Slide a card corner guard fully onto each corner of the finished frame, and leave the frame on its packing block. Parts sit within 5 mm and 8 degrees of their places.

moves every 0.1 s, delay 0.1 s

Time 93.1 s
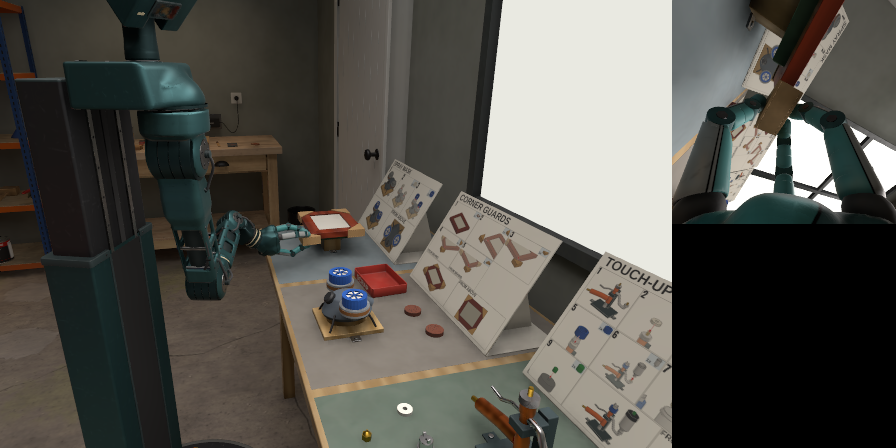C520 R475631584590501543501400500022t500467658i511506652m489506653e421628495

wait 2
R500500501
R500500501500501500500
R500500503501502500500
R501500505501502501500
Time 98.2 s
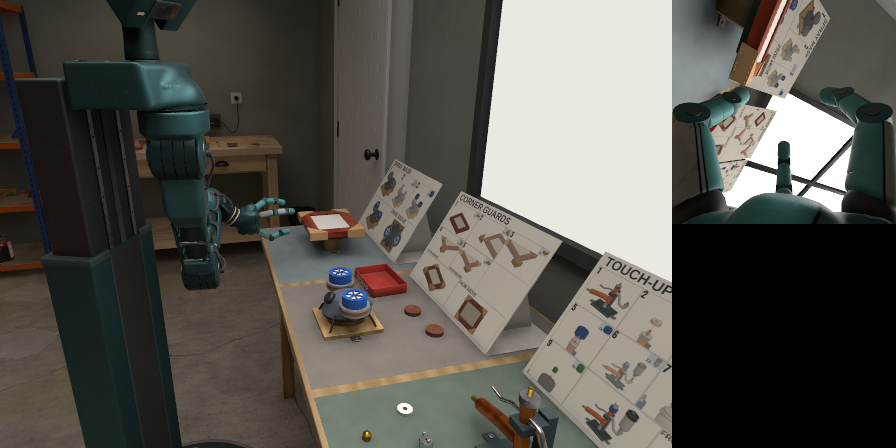C520 R460615586591501541502400499092t500446653i547527652m453527652e416625504

done
